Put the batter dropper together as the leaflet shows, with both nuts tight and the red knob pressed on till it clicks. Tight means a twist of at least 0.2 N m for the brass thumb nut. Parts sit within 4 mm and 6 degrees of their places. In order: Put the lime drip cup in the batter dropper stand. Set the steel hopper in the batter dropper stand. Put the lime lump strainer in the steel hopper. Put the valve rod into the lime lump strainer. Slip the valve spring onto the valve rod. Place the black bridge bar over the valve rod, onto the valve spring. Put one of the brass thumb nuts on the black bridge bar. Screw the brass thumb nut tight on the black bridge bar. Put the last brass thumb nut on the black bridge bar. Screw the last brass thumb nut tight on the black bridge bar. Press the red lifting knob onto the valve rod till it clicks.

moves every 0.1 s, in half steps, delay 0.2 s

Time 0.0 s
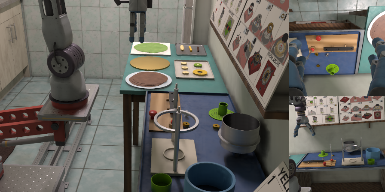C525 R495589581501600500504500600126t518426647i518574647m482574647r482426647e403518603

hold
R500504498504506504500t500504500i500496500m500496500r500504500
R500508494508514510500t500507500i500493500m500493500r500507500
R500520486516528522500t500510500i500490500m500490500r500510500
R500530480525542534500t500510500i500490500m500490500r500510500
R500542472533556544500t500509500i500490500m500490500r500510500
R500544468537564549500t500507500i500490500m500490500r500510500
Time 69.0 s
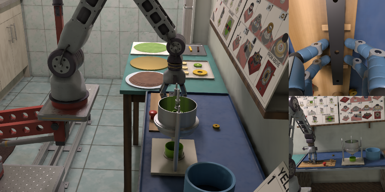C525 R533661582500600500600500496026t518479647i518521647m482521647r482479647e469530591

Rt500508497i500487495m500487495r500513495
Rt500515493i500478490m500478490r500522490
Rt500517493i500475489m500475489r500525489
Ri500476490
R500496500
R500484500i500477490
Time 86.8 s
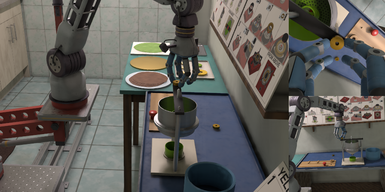C525 R533608512501600500457500590020t519482646i518518646m482509643r482491643e459530568

R500500482500622500500t500514495i500480492
R496500482500622502500t500513495i500481493m500494498r500505498
R492500484500622502500t500512496i500483494m500496499r500504499
R488500486500622500500t500511496i500486495m500498499r500502499
R484500488500622500500t500510497i500487496m500499500r500501500
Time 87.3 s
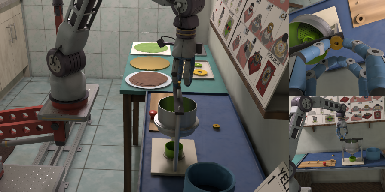C525 R533608507500600500550500586019t518482646i518517646m482506642r482494642e460532565

R484500492500622500500t500508497i500490496m500501500r500499500
R482500496500624502500t500507498i500491497m500502501r500497501
R482500500500624500500t501506498i500492498m500503502
R482500504500622500500i500493498m500503501r500497501
R484500508500622500500
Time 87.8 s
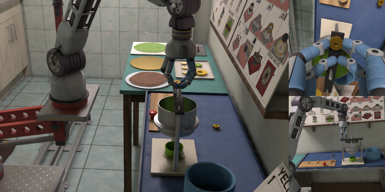C525 R528608505500600500598500482020t518481647i518517646m482509643r482492643e457530565

R486500512500622502500t500506498m500502500r500498501
R488500514500622502500m500501500
R492500516500622500500t500507497i499491497m500499500r500501500
R494500518500622500500t500508497r500502499
R498500520500622500500i499490497m500498499
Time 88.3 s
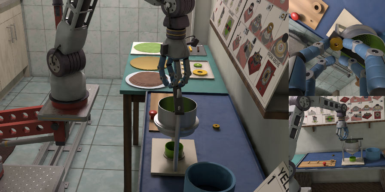C525 R525608508501600500529500404020t518482647i518518647m482511644r482489644e454528568

R504500520500622502500m500498499r500502499
R508500518500622502500
R512500516500622500500
R514500514500622500500
R516500510500624500500
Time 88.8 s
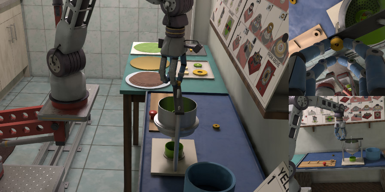C525 R526608512500600500435500424019t518483646i518518647m482509643r482492643e454527570

R520500506500624500500t500506498i499490497m500501501r500499501
R520500502500622500500
R518500498500614500500i499490497
R512500498500572500500t500505498i499491497m500501500r500499500
R506500500500528500500t500504498i499492497m500502500r500498500
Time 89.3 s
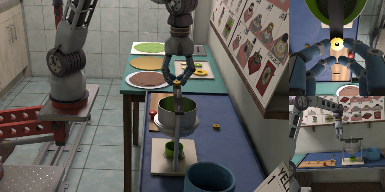C525 R531608514501600500406501533020t518483646i518518647m482510644r482491644e456529570

Rt500503499i499493498m500503501r500497501
Rt500504499i499492498m500502501r500498501
R500498500500498500500i499492498m500499500r500501500
R500500500500492500500t500502499i500497499r500501499
R498500502500478500500t500500499i500501500m500499500
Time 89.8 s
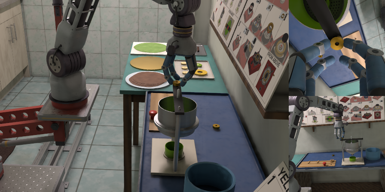C525 R531608513500600500410500544020t518482646i518519647m482512645r482489645e457529569

R492500502500440500500t500499500m500501500r500499500
R484500502500402500500i500501500
R480500498500380500500t500498500m500502499r500498500
R482500496500376500500t500497500i500502499m500504500r500496500
R484500492502376500500t500496499i500503499m500504500r500496500
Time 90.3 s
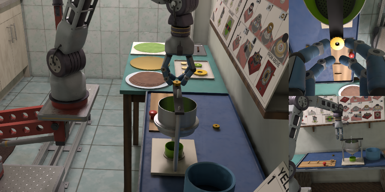C525 R528608514500600500401500483024t518481646i518521647m482512644r482489644e455528570

R486500488502376500500t500498500m500507501r500492501
R488500484500376498500i500501500m500507502r500493502
R490500482500376498500t500500501m500506502r500494502
R496498482500376500500r500496501
R502500482500376500500m500503501r500497501
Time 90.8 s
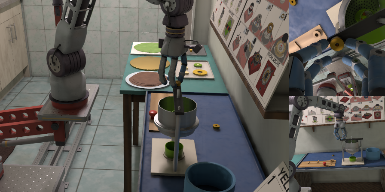C525 R525608511501600500472500404030t518478646i518524647m482520646r482480646e453527570

R504500482500378500500
R508502482500378500500
R512500484500376500500
R514500488500376500500
R516500492500376500500
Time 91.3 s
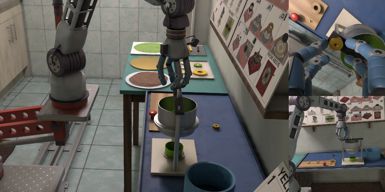C525 R527608506500600500581500442030t518478647i518523647m482523647r482477647e456529567

R518502496500376500500
R520500500502376500500
R520500506502376500500
R518500510500376500500
R514498512500376498500
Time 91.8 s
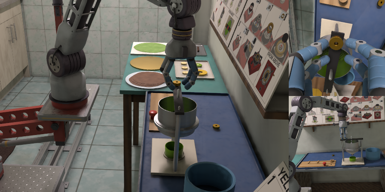C525 R531608505500600501593500538030t518478647i518523647m482523647r482477647e459531565

R512500514500376498500
R508500516500378500500
R504500518500378500500
R500500520500376500500
R496500520500376500500
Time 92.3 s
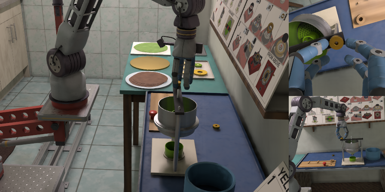C525 R534608510500600500496500600030t518478647i518523647m482523647r482477647e460531566

R492500516500384500500
R494500508500426500500
R498500504500472500500
hold
hold
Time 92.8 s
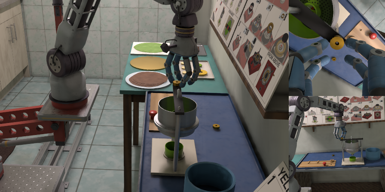C525 R533608513500600500435500576030t518478647i518523647m482523647r482477647e458530568

R498500498500504500500t500502500i500498500m500498500r500502500
R498500498500506500500t500506500i500495500m500495500r500505500
R500500498500510500500i500495500
R502500498500520500500i500495500m500495500r500505500
R504500492500558500500t500504498i500494498m500495498r500505498
R506500486500598500500t500509496i500487495m500489495r500511495
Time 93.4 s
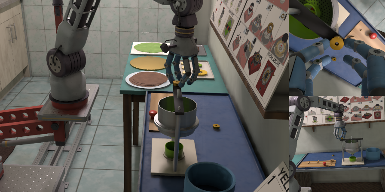C525 R533608512500600500441500581023t518481647i518520647m482518647r482482647e458530568

R504500482500618500500t500512495i500484493m500486494r500514494
R500500482500622500500
R496500482500624500500t500512495i500483493m500493497r500507497
R494498484500624500500t500511496i500485494m500496499r500503499
R490498486500624500500t500510496i500486495m500498499r500502499
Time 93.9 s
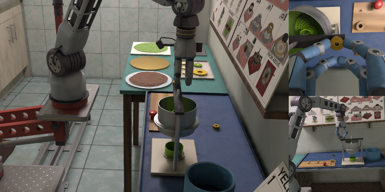C525 R533608508500600500537500593019t518483646i518518646m482506642r482494642e460531566

R486498488500624500500i500487495
R484498490500624500500t500509496i500488495m500499499r500501499
R482500494500622502500m500499500r500501500
R482500500500622502500i500488496
R482498504500624500500t500510496i500487495m500498499r500502499
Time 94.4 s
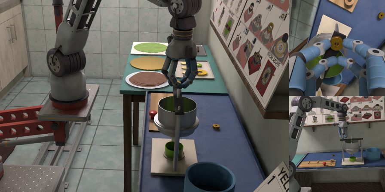C525 R529608505501600500600499508019t518482646i518518646m482507642r482493642e458531565

R482498508500624500500t501512496i500485494m500496498r500504498
R484498510500624500500r500505498
R488498514500624500500t501513496i500482494m500494498r500506498
R490498516500624500500i500483494
R494500518500622500500t500512496i500484495m500496499r500504499
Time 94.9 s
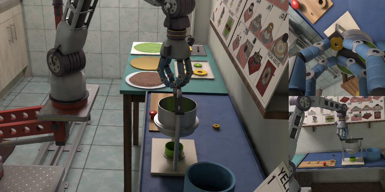C525 R525608507501600500560500420019t519483646i518518646m482507642r482494642e455528568

R500500518500622502500t500510496i500487495m500499500r500501500
R504500520500624502500t500507497i500491497m500502501r500498501
R508500518500624500500t500505498i500493498m500504502r500496502
R510498516500624500500t500504499i500495499m500506502r500494502
R514500512500624500500t500503499i500495499r500494502
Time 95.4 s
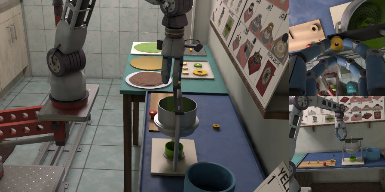C525 R525608512500600500455500411019t519483646i518518646m482508643r482493643e453527570

R516500508500624500500m500504501
R518500506500624500500
R520500502500624500500t500506498i500493498m500499500r500502500
R518500498500614502500t500507498i500491497m500496499r500504499
R510500496500574502500t500508497i500490496m500495498r500505498
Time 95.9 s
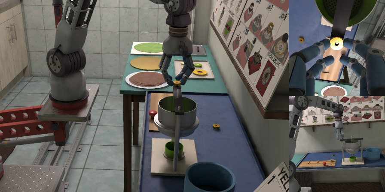C525 R529608514501600500400501502020t518482647i518519647m482513645r482487645e456528570

Rt500507498i500491497m500497499r500503499
Rt500505498i500493497m500501500r500499500
Ri500494498m500503501r500497501
Rt500503499i500496499
R498500502500494500500t500501500i500499500m500499500r500501500
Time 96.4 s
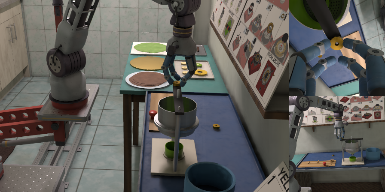C525 R531608513500600500410500544020t518482647i518518646m482510644r482490644e457529569

R496500502500480500500t501500500i500501500
R492500502500442500500t500499500m500499499r500501499
R486500502500402500500i500501500
R482500500500380498500t499499500i500501500m500502500r500498500
R480500496500376498500t500497499i500502499m500504500r500496500
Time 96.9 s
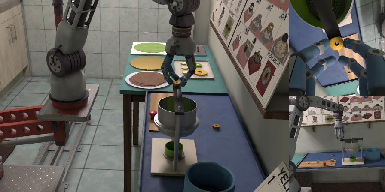C525 R530608514500600500401500516023t519481647i518520647m482510644r482490644e456528570

R482500492500376500500t500496499i500504499m500508501r500492501
R486500488500378500500t500497500i500503500m500509502r500491502
R490500486500378500500t500499500i500501500m500508502r500492502
R492500482500376500500m500506502r500494502
R496500482500376500500
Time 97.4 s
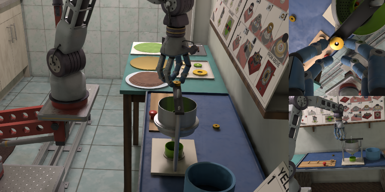C525 R525608512500600500442500419031t518477647i518523646m482518645r482482645e453527570

R500500480502376500500
R504500482502376500500
R508500482500376500500
R512500486500376498500
R516500488500376500500
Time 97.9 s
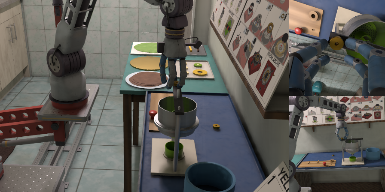C525 R525608507500600500548500412030t518477646i518523646m482522646r482478647e455529567

R516500492500378500500
R518500496500378500500
R518500500500376498500
R520500504500376500500
R518500508500376500500
